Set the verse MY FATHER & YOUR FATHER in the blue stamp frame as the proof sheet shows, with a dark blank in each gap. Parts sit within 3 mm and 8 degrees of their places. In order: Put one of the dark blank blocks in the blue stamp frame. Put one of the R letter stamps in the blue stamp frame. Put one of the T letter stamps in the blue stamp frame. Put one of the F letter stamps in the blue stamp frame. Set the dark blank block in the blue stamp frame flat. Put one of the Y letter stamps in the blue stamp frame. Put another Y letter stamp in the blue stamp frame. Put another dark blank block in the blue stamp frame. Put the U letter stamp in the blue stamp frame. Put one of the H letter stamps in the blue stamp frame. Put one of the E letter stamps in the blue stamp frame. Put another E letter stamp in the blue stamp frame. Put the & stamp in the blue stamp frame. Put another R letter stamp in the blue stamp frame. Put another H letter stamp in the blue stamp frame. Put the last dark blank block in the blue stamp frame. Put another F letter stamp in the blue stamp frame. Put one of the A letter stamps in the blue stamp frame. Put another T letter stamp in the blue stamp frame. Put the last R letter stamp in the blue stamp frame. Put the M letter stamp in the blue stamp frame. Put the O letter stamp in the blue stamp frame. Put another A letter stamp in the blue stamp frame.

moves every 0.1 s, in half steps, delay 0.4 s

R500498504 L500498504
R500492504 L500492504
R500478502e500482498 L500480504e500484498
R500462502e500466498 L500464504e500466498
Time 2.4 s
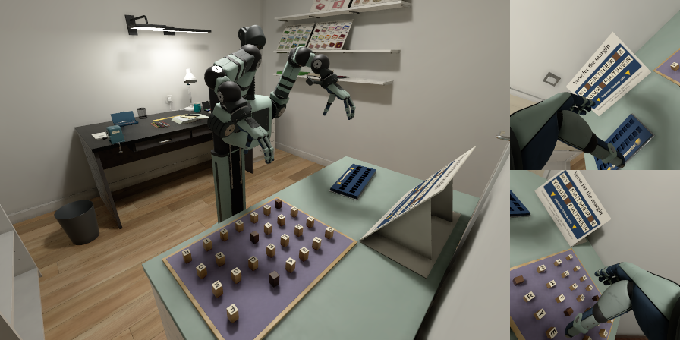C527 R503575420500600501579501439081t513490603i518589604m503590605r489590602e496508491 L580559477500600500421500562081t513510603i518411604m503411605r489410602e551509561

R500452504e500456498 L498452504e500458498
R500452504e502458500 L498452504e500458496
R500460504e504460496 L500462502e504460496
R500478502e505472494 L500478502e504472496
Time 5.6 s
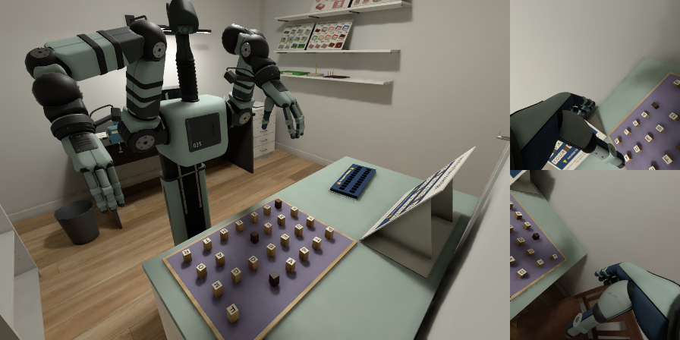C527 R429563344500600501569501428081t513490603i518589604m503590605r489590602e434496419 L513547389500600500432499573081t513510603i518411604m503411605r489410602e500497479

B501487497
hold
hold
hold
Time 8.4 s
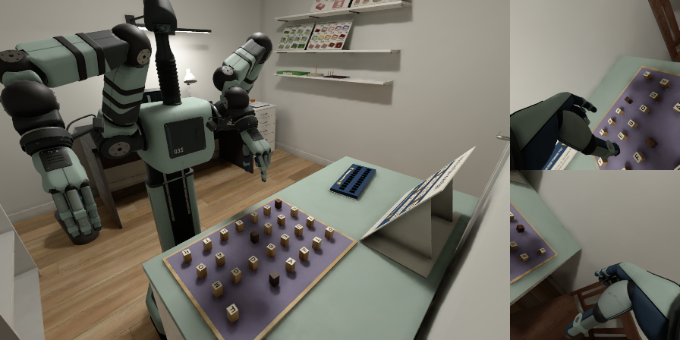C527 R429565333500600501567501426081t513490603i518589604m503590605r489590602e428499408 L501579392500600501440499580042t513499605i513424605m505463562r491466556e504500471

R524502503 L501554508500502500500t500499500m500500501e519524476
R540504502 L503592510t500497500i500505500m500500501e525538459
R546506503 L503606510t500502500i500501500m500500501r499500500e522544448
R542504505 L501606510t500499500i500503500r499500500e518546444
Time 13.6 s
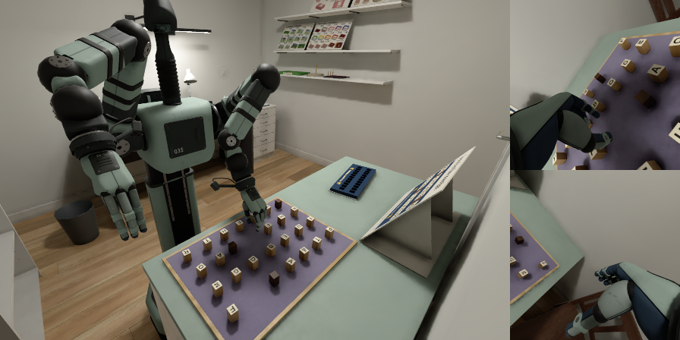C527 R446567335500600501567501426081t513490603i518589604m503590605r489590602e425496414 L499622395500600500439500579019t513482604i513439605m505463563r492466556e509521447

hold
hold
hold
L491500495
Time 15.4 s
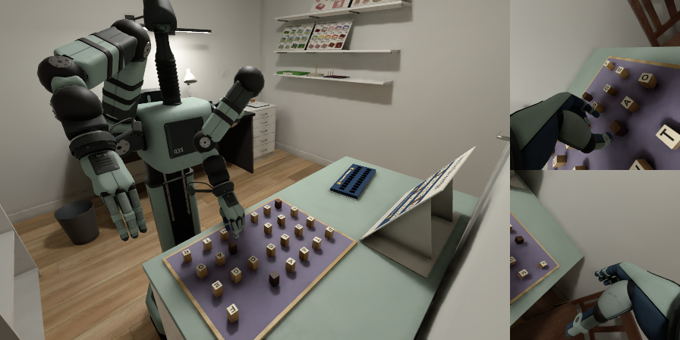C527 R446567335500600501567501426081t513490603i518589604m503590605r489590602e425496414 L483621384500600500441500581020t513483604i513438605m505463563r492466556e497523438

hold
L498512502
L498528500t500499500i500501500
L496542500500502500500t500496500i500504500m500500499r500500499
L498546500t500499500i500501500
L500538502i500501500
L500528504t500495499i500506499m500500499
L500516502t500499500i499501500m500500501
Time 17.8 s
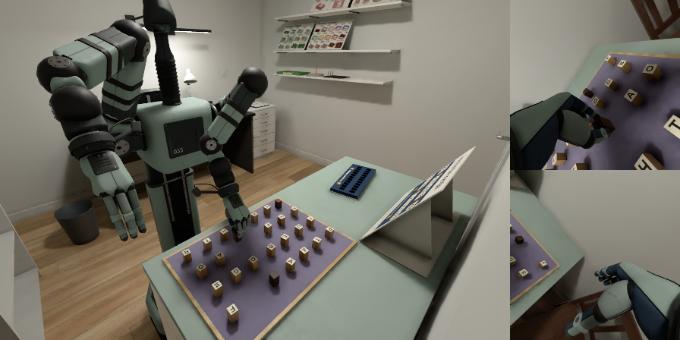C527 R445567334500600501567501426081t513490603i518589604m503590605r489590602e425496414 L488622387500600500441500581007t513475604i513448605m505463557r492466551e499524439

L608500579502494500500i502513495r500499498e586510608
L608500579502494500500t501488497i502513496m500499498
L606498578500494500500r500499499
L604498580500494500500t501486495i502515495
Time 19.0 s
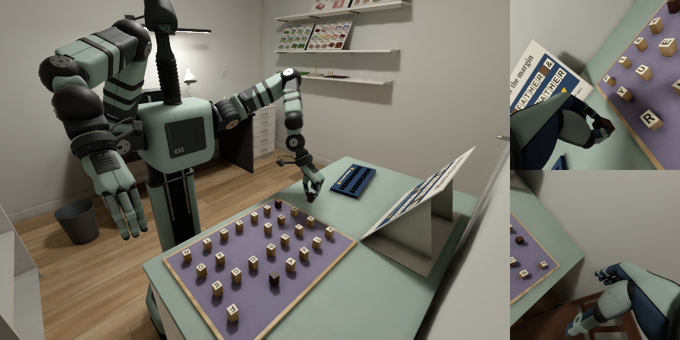C527 R446567335500600501567501426081t513490603i518589604m503590605r489590602e425496414 L554620434500600500430500572008t513475605i513448605m506462552r492464547e536529506

L577498585500494498500t501490497e484556557
L566498576t501486496i502513496e488540535
L564500576502496500500t502483495i503516494e489474505
L573498585500494500500e492436485
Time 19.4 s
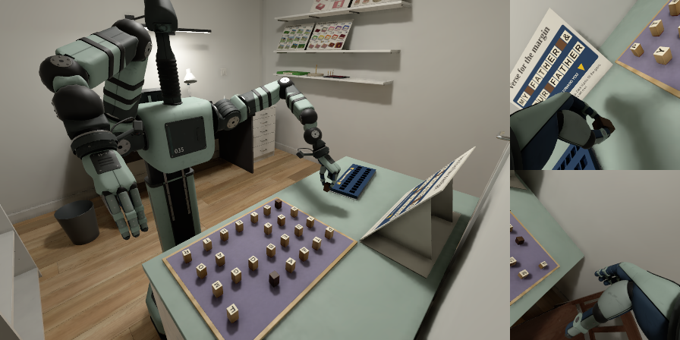C527 R446567335500600501567501426081t513490603i518589604m503590605r489590602e425496414 L575620454499600500427500569008t513475604i513448605m506462552r492464547e534540528

L582494598500492498500e497440475
L581498604500492500500t501485495e505464470
L579498601500492500500e514482465
L572498593500494498500i502515495e517508476
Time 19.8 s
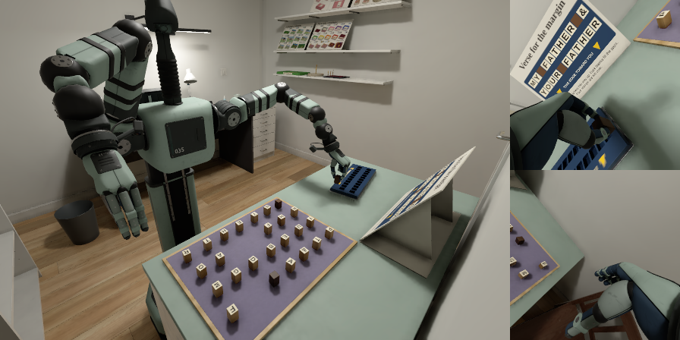C527 R446567335500600501567501426081t513490603i518589604m503590605r489590602e425496414 L590621470500600500425500566007t513475604i513448605m506462552r492464547e530546536

L563498582500496498500
L547498564500496498500t502486496
L533496548t502487496i502514495
L519496528500498500500
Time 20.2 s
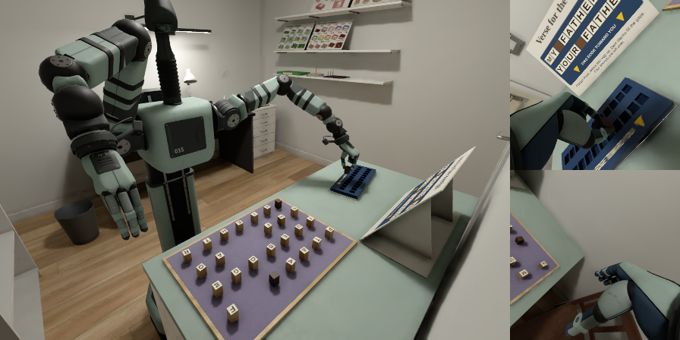C527 R446567335500600501567501426081t513490603i518589604m503590605r489590602e425496414 L608620492499600500422500562007t513475604i514448605m506462552r492464547e531536530

L508496515500498500500t501488497
L501498506i501513496
hold
hold
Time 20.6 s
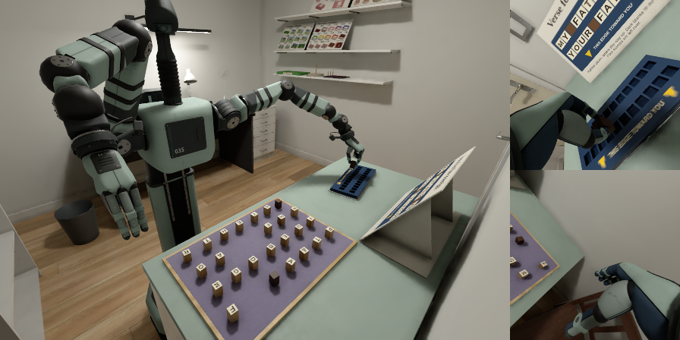C527 R446567335500600501567501426081t513490603i518589604m503590605r489590602e425496414 L618620504500600500421500561007t513475604i513448605m506462552r492464547e534542528

Lt501488496i502512496
Lt501490497i502510497
Lt501491497
L494496497
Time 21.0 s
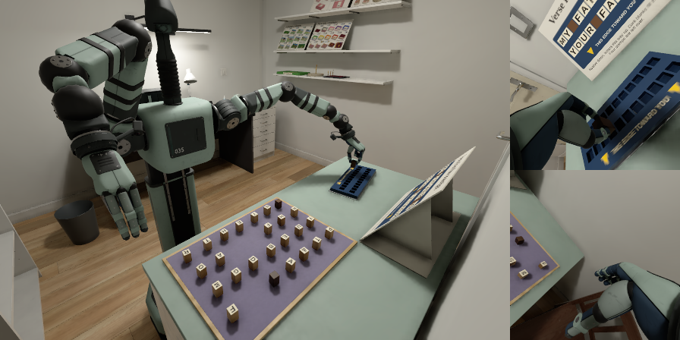C527 R446567335500600501567501426081t513490603i518589604m503590605r489590602e425496414 L619621505500600500420500560008t513475605i513448605m506462552r492464547e535543528

Lt501490497
Lt501487497i501512496
Lt502486496i502514495
Lt501486496
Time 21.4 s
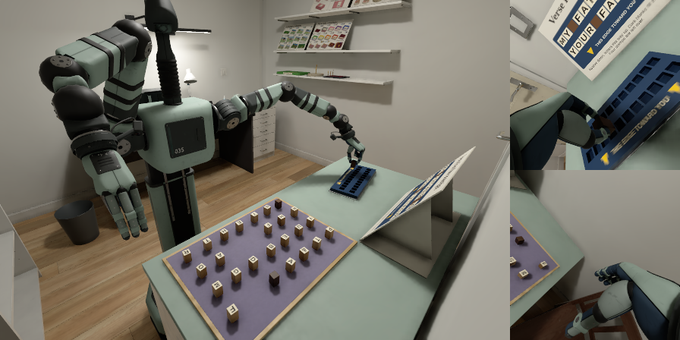C527 R446567335500600501567501426081t513490603i518589604m503590605r489590602e425496414 L618621505500600500420500560008t513475604i513448606m506462552r492464547e534543528

Lt501488497i502512496
L501498494
L506500487500496498500t501489497
L506516487500494498500i502511497
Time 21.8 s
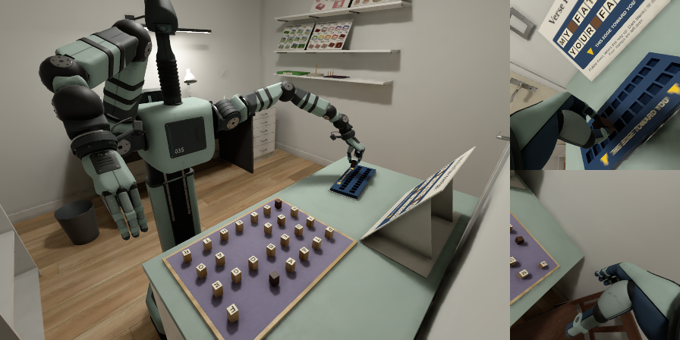C527 R446567335500600501567501426081t513490603i518589604m503590605r489590602e425496414 L618620505500600500420500560008t513475604i513448605m506462552r492464547e534543528

L501534490500492498500t501490497i502510497
L496534498500494498500i501510497
L496520500500496498500t501491498i501510497
L496508500i501509497
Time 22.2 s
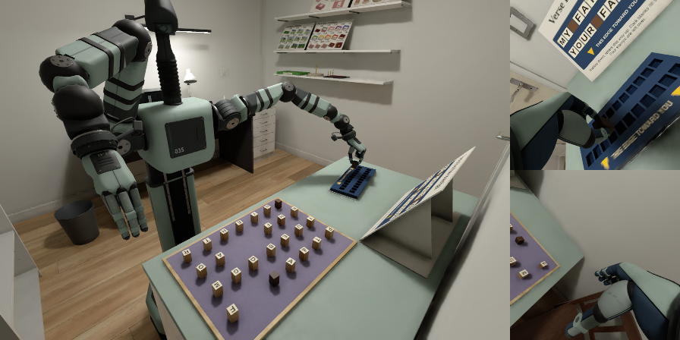C527 R446567335500600501567501426081t513490603i518589604m503590605r489590602e425496414 L620621503501600500419500559008t513475605i513448605m506462552r492464547e535543527

hold
hold
hold
hold
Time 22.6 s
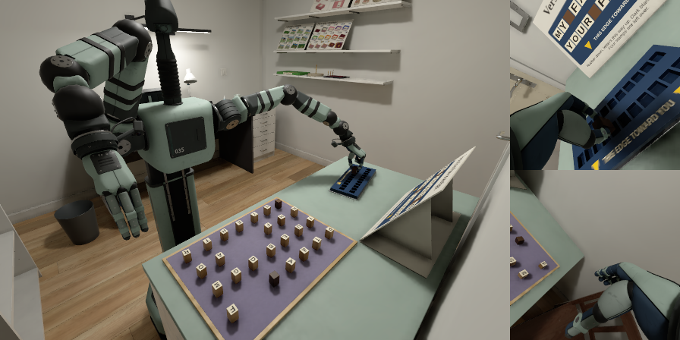C527 R446567335500600501567501426081t513490603i518589604m503590605r489590602e425496414 L620627502501600501417501556008t513476605i513448606m506462552r492464547e536546526

Lt500490497i501510497
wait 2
L498498500t501489497
L498502500t501488497i502511497
L498506500
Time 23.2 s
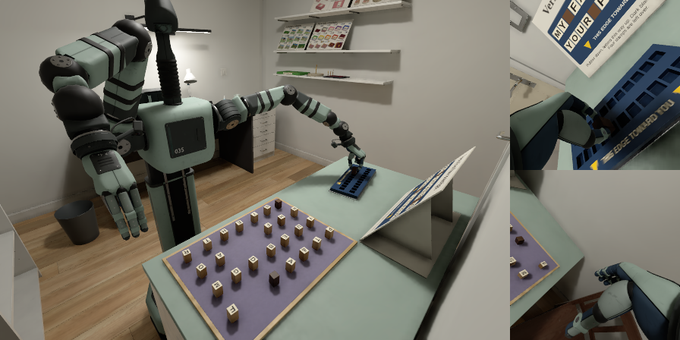C527 R446567335500600501567501426081t513490603i518589604m503590605r489590602e425496414 L620628502501600501417501556008t513476605i513448605m506462552r492464547e536547526

L498508502i502512496
L498506502t501490497i502511496
L496506500t501491498i501510497
L496506500t501492498i501509498
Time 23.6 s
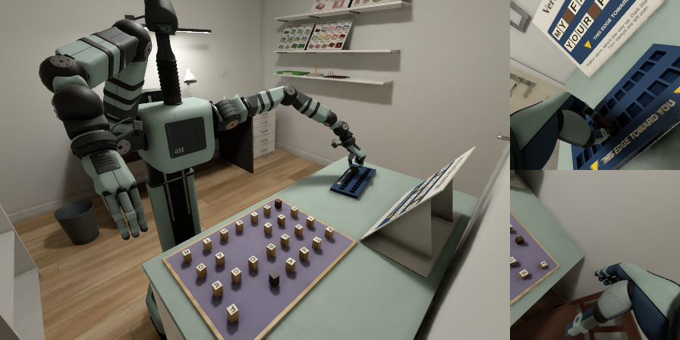C527 R446567335500600501567501426081t513490603i518589604m503590605r489590602e425496414 L620628502501600501417501556008t513475604i513447605m506462552r492464547e537547525

L496508502t501488497i501510497
L498512502t501488497
L498514502t501490497i501509497
L498508502t501491498i501507498
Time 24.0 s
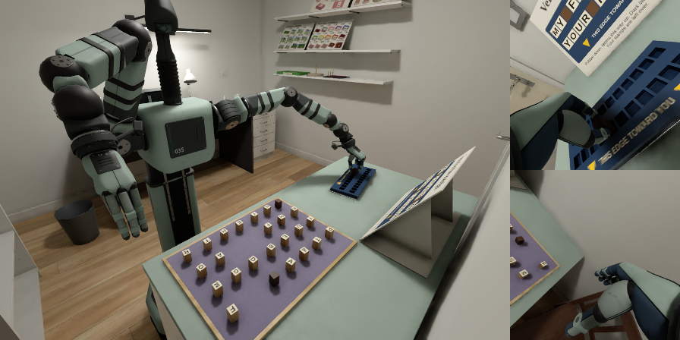C527 R446567335500600501567501426081t513490603i518589604m503590605r489590602e425496414 L620630502501600501417501556008t513476605i513448605m506462552r492464547e537548525

Lt501491498
hold
hold
L496500500
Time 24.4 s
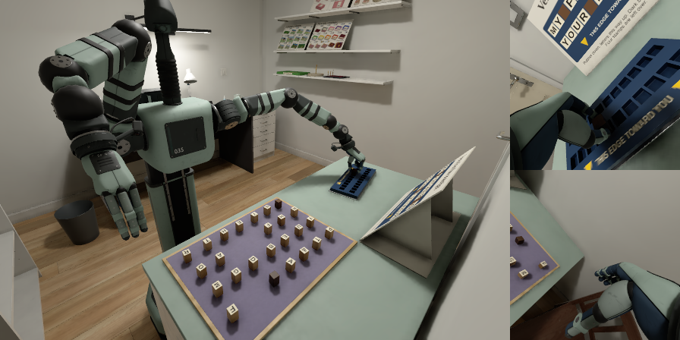C527 R446567335500600501567501426081t513490603i518589604m503590605r489590602e425496414 L620632502501600501417501556008t513476605i513448605m506462552r492464547e538550524

Lt500495499i500504499
Lt500499500i500501500
L498500502t500501500i500499500
hold
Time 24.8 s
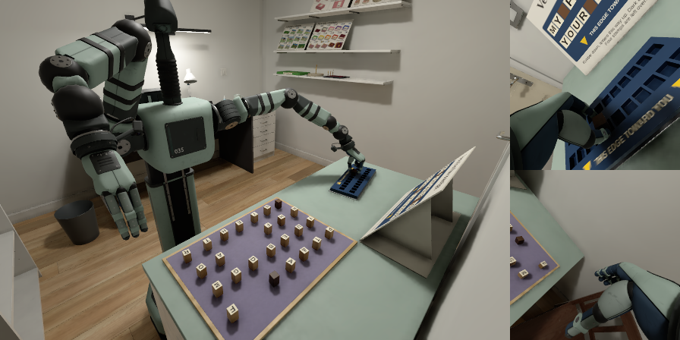C527 R446567335500600501567501426081t513490603i518589604m503590605r489590602e425496414 L620632502501600501417501556008t513476605i513448605m506462552r492464547e538550524

Li500499500
L496492500t500501500i500499500
L496486500t500505500i500495500
L496478500t500504500i500495500m500500502r500501504
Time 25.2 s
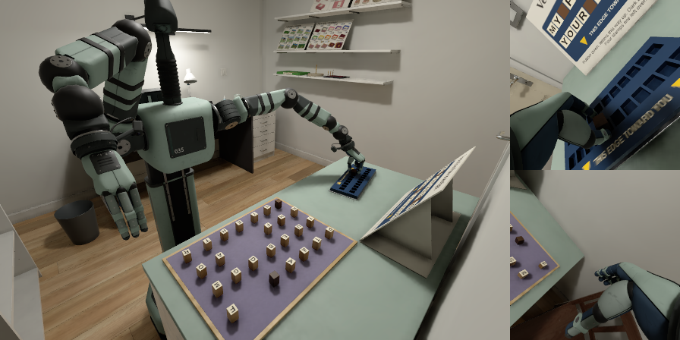C527 R446567335500600501567501426081t513490603i518589604m503590605r489590602e425496414 L620633502501600501417501556010t513478605i513447606m506462552r492464547e538550524

L492468495t500502500m500502506
L485458488500502500500t500499500m500502507r500501505
L470456477500504500500t500500499i500498500m500501506r500501504
L450462460500506500500t500502500i500497500m500499504r500501504
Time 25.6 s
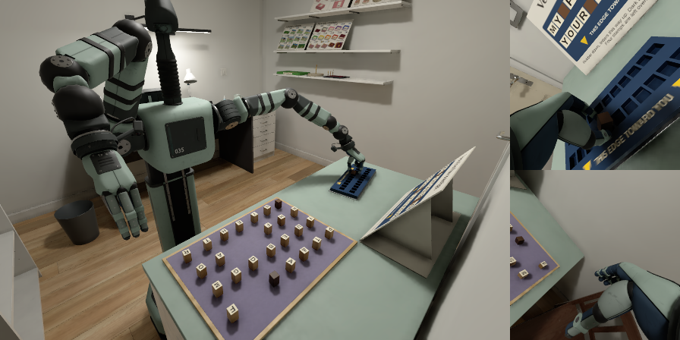C527 R446567335500600501567501426081t513490603i518589604m503590605r489590602e425496414 L620632502501600501417501556013t513480605i513445605m506462552r492464547e537550525

L432472444500508500500i500497500m500500502
L421484433500508500500t500502500m500500502e480446498
L417494430500508500500e487442474
L418496428500508502500e491438455
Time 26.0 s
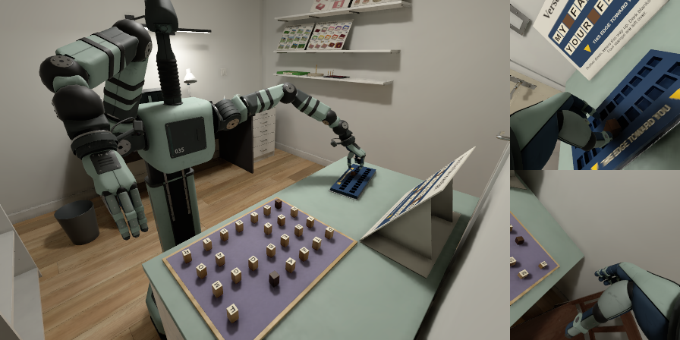C527 R446567335500600501567501426081t513490603i518589604m503590605r489590602e425496414 L618625500502600500418501557016t513481605i513441606m506464559r492466553e535543527

L416498426500508502500e492440443
L414498426500510500500e491452451
L416500428500510500500e492468465
L416496426500510502500e493476471
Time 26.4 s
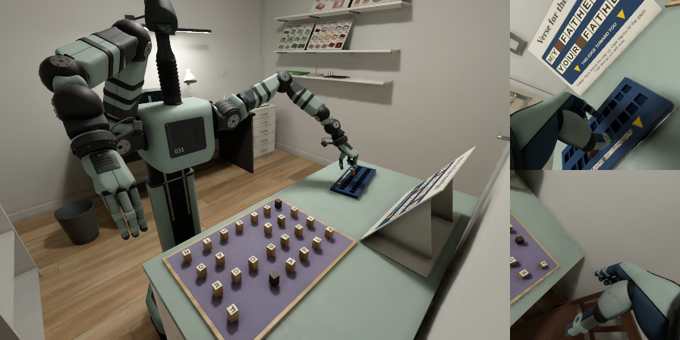C527 R446567335500600501567501426081t513490603i518589604m503590605r489590602e425496414 L603621487502600500421501561020t513483605i513438606m506464562r492466555e531531526

L418496428500510502500
L416498428500510500500
L416498426500508500500
L416498426500508500500
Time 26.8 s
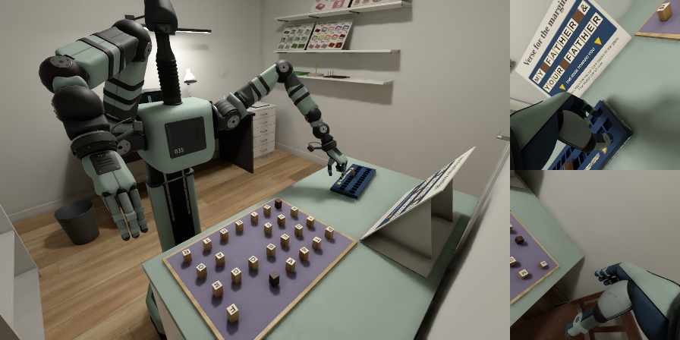C527 R446567335500600501567501426081t513490603i518589604m503590605r489590602e425496414 L587622473501600500425501566020t513484605i513438606m506464562r492466555e529521517

L418498426500510500500
L416498426500510500500
L418498428498508500500
L421498433498508500500
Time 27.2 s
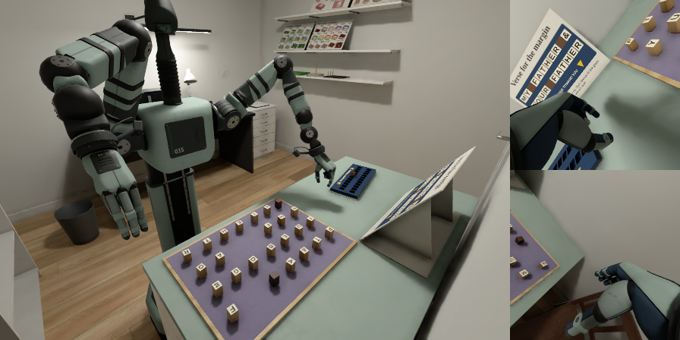C527 R446567335500600501567501426081t513490603i518589604m503590605r489590602e425496414 L568621455501600500430500571020t513484605i513438606m506464562r492466555e528516509

L428498440500508502500e489492434
L443500451500506502500
L460500465500504500500
L476500481
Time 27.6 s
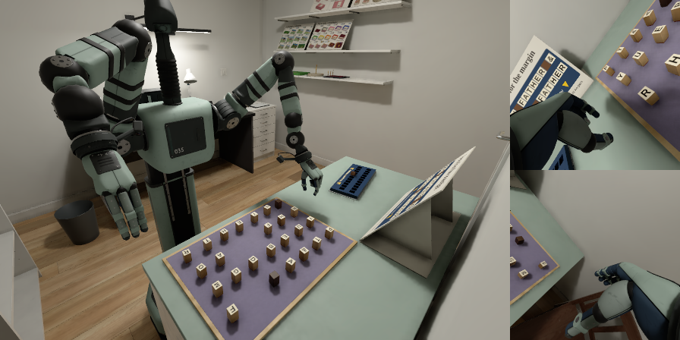C527 R446567335500600501567501426081t513490603i518589604m503590605r489590602e425496414 L551621440501600500434500575020t513484605i513438606m506464562r492466555e526513495

L487500490500502500500
hold
L498498500
hold
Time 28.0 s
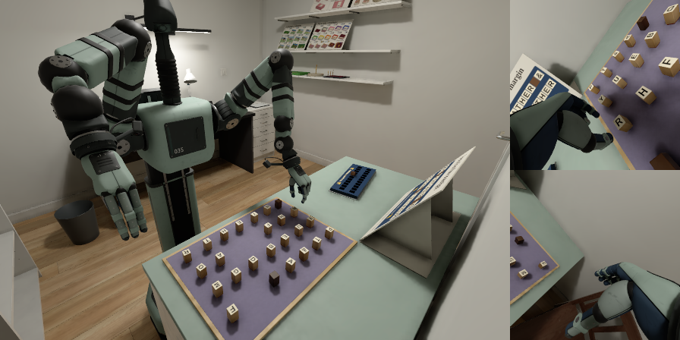C527 R446567335500600501567501426081t513490603i518589604m503590605r489590602e425496414 L539622429500600500438500578020t513484605i513438606m506464562r492466555e524511483

hold
hold
L500498502
L502500502
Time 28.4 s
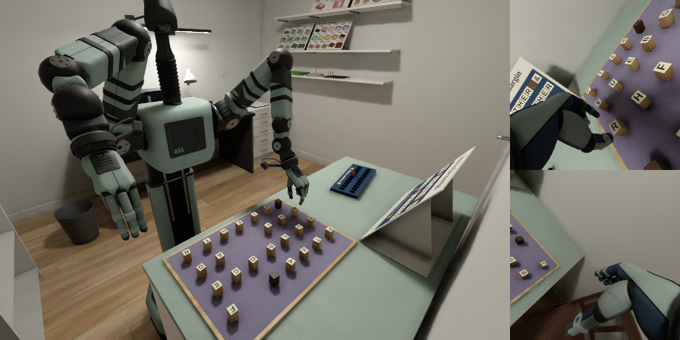C527 R446567335500600501567501426081t513490603i518589604m503590605r489590602e425496414 L537622428500600500438500579020t513484605i513438606m506464562r492466555e523511481

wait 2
L498498502
hold
L498500502
L496512500
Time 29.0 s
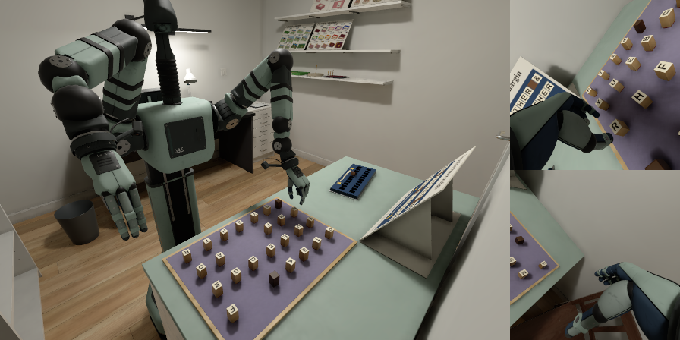C527 R446567335500600501567501426081t513490603i518589604m503590605r489590602e425496414 L537622428500600500438500579020t513484605i513438606m506464562r492466555e523511481

L494526497t500498500i500502500
L494540497
L496544498t500498500i500502500
L498538500t500496499i500504499
L498528502t500492498i501508498m500499498r500500499
L498514502t500498500i500503500m500499500r500500501
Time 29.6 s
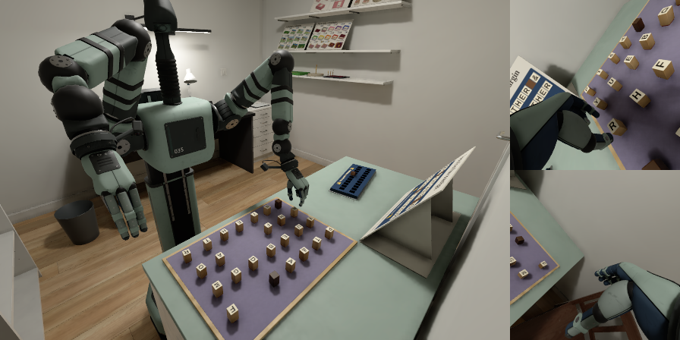C527 R446567335500600501567501426081t513490603i518589604m503590605r489590602e425496414 L537625428500600500438500579020t513483605i513438606m506464562r492466555e525513480

L498506502t500498501i500502501r500500501
Li499502501
L498500500500502500500t500496500i500504500
L500498500i500504499
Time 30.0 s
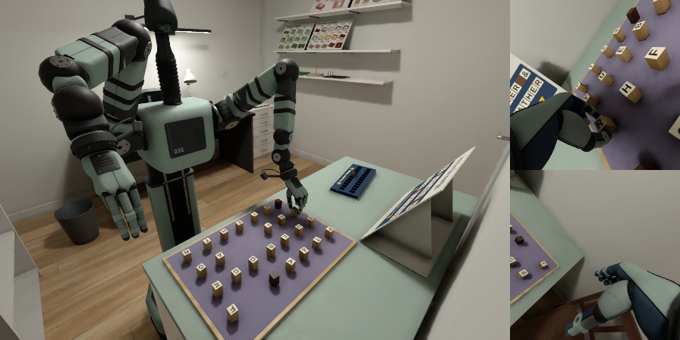C527 R446567335500600501567501426081t513490603i518589604m503590605r489590602e425496414 L537633427500600500438500579012t513479604i513443605m506464562r492466555e528520475

Lt500490497i501510497m500500498r500500498
L498496502t501484495i502515495m500500497
L498486502t502483494i503516494r500500497
L500474502i503517494m500500497
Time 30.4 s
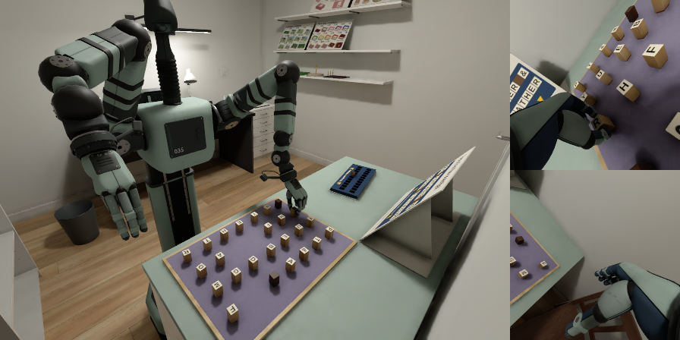C527 R446567335500600501567501426081t513490603i518589604m503590605r489590602e425496414 L537634427500600500439500579010t513477605i513446606m506463562r492466556e529521475

L503458506r500500498
L512446515500498500500m500500497r500500498
L534446536500496500500r500500498
L560456559500494500500
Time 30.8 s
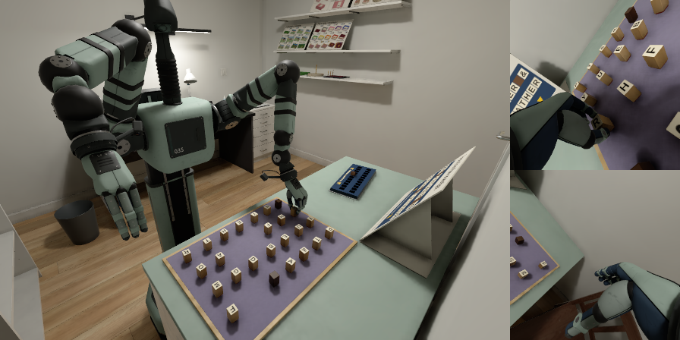C527 R446567335500600501567501426081t513490603i518589604m503590605r489590602e425496414 L537633427500600500439500579007t513475604i513447605m506463560r492466554e529520476

L580474577500492500500t501484495m500500498r500500498
L593488587500492500500
L598496594500492500500e509524596
L598498594500492500500m500500498r500499498
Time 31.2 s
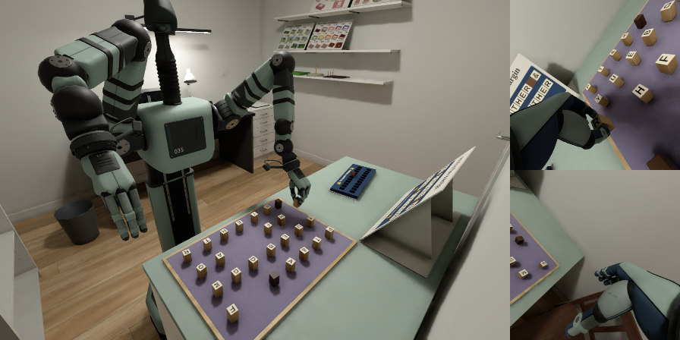C527 R446567335500600501567501426081t513490603i518589604m503590605r489590602e425496414 L541623431500600500438500578007t513474604i513448605m506463556r492466551e525513485

L598500594500492500500
L596498591500492500500e506518533
L596498591500490500500e508516515
L598498592500490498500t502484495m500499499r500499499
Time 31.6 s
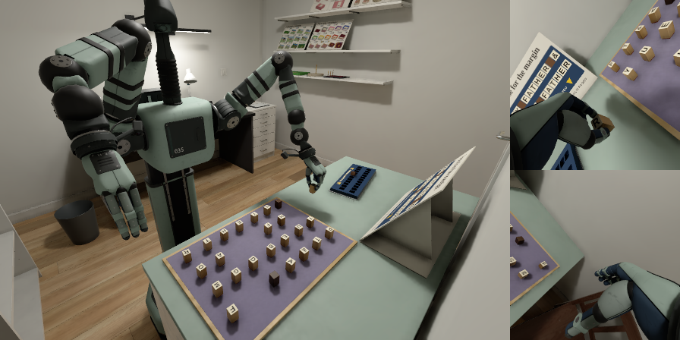C527 R446567335500600501567501426081t513490603i518589604m503590605r489590602e425496414 L560620448500600500434500575007t513475604i513448605m506463555r492466549e526514506

L596500591500492498500
L598498594500492500500
L598498594500490500500
L596498591500490498500
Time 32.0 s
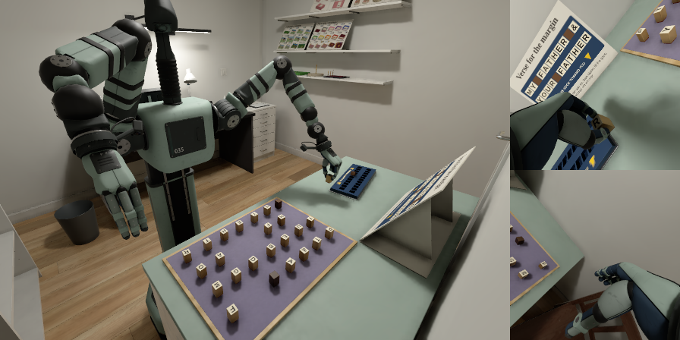C527 R446567335500600501567501426081t513490603i518589604m503590605r489590602e425496414 L578620466500600500430500571007t513475604i513448605m506463553r492465548e527518515

L591498585500492498500
L584500578500492498500
L569504564500494498500
L553510550500494498500
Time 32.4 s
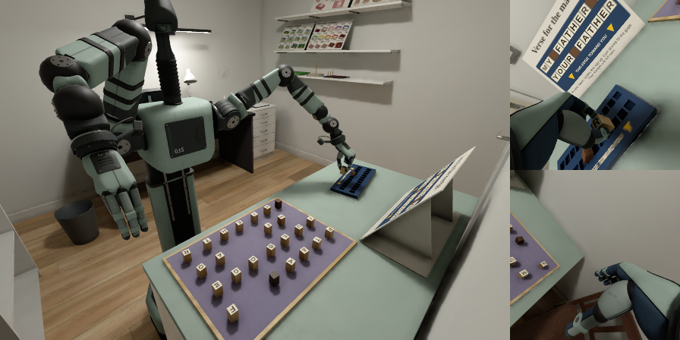C527 R446567335500600501567501426081t513490603i518589604m503590605r489590602e425496414 L602620488499600500425500566008t513475604i513448605m506462552r492464547e531527520

L529524531
L510536515
L502532502
L498520500
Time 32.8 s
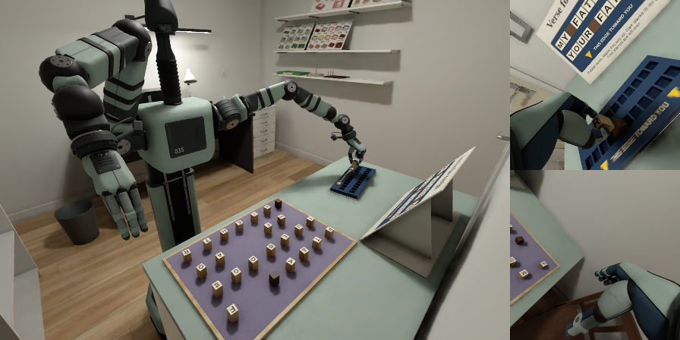C527 R446567335500600501567501426081t513490603i518589604m503590605r489590602e425496414 L620621504500600500422500562008t513475604i513448605m506462552r492464547e537542522

L496506500
hold
Li502515494
hold
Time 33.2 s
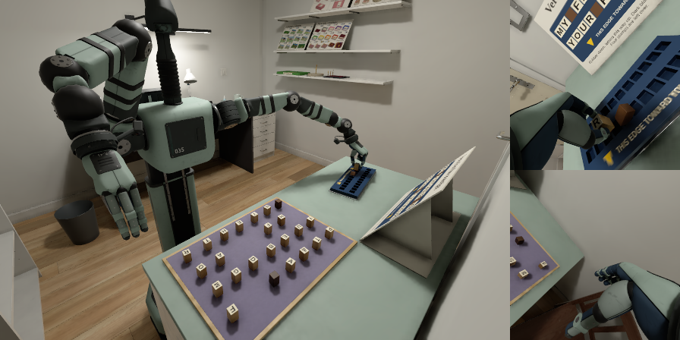C527 R446567335500600501567501426081t513490603i518589604m503590605r489590602e425496414 L625628508500600500421500561008t513475604i513448605m506462552r492464547e540553521

hold
hold
L494496499
L492496497
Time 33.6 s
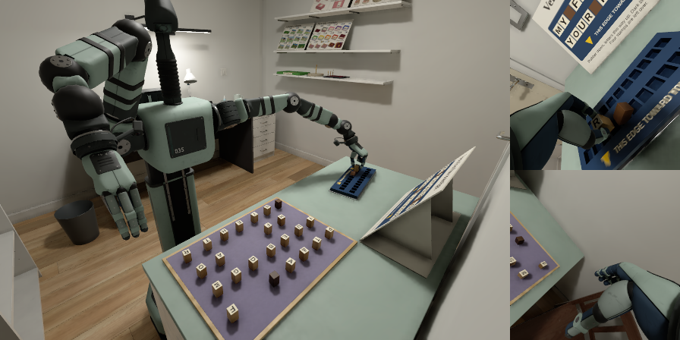C527 R446567335500600501567501426081t513490603i518589604m503590605r489590602e425496414 L625629508500600500421500561008t513475604i513448605m506462552r492464547e540554521

hold
hold
hold
hold
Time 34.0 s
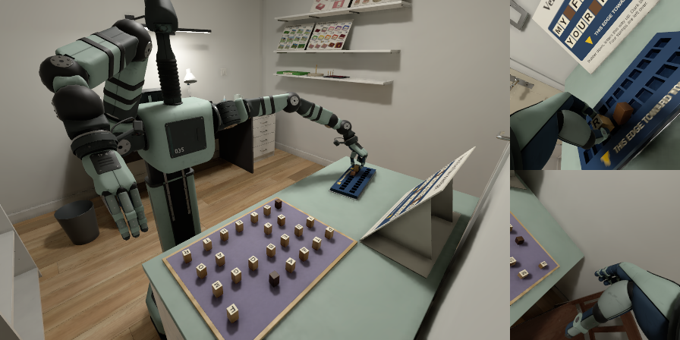C527 R446567335500600501567501426081t513490603i518589604m503590605r489590602e425496414 L624629508500600500421500561008t513475604i513448605m506462552r492464547e540554521

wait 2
L496498500
L494502499
L494504499
L494506501
L496506502
L496508500
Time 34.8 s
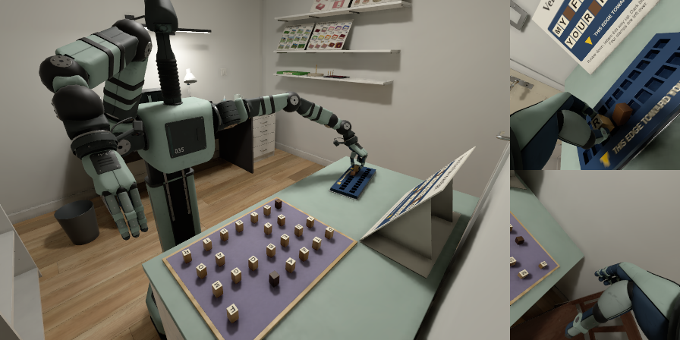C527 R446567335500600501567501426081t513490603i518589604m503590605r489590602e425496414 L624629508500600500421500561008t513475604i513448605m506462552r492464547e540553521

L496508500
L496508500
L496508502
L496508502
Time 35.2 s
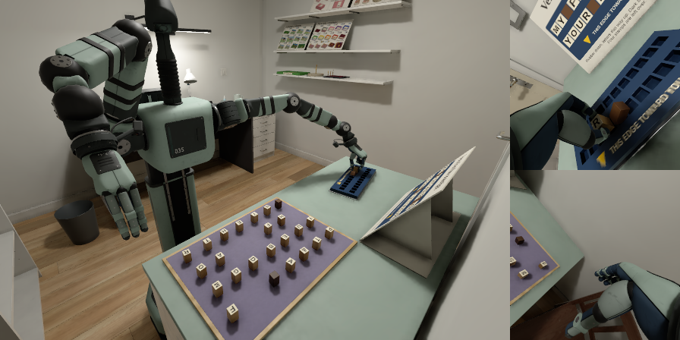C527 R446567335500600501567501426081t513490603i518589604m503590605r489590602e425496414 L624631508500600500421500561008t513475604i513448605m506462552r492464547e540554521

L496504500
L496500500
L496498500500500500500
hold
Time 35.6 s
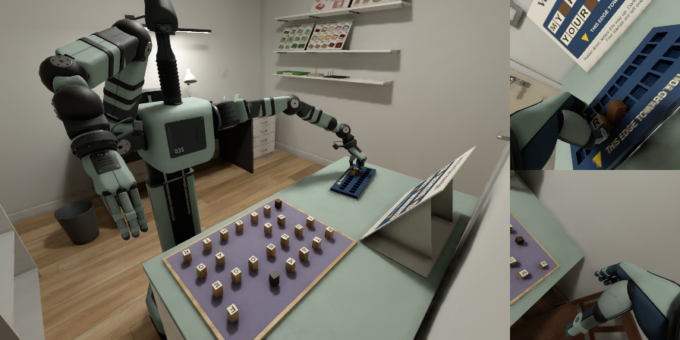C527 R446567335500600501567501426081t513490603i518589604m503590605r489590602e425496414 L624633508500600500421500561008t513475604i513448605m506462552r492464547e540556520

hold
Lt501491498i501508498
L496498500t501500500i500501500
Lt500501500i500499500
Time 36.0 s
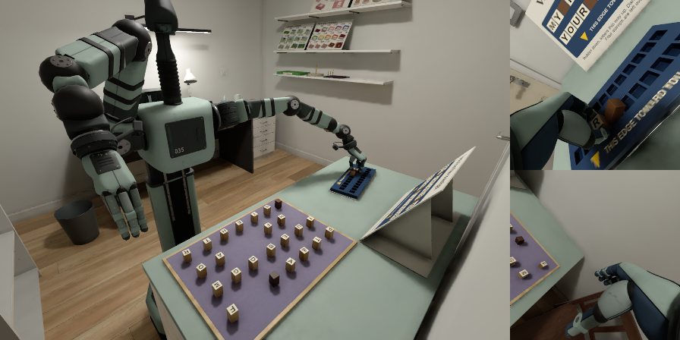C527 R446567335500600501567501426081t513490603i518589604m503590605r489590602e425496414 L624634508500600500421500561008t513475604i513448605m506462552r492464547e540557520

hold
L496496500t500501500i500499500
L496492500i500499500
L496482500t500503500i500496500
L494472497i500497500
L489458491m500501502r500501502
L482448478i500499500m500502506r500501504
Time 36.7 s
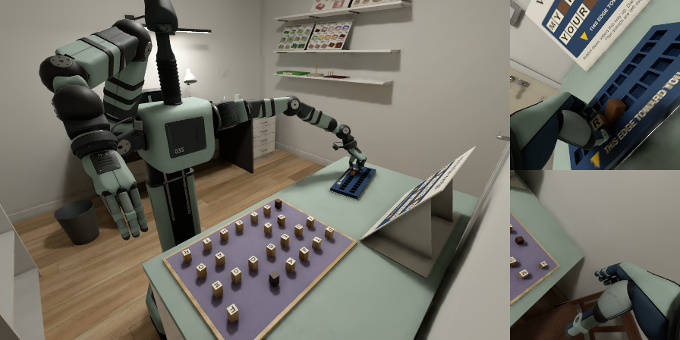C527 R446567335500600501567501426081t513490603i518589604m503590605r489590602e425496414 L624634508500600500421500561011t513477604i513446605m506462552r492464547e540558520

L467450452500502500500t500504500i500496500m500501507r500501504
L452460428i500496500m499501506r500501505
L441476415m499500504r500501505e483432486
L436488408500502500500i500498500m500500503
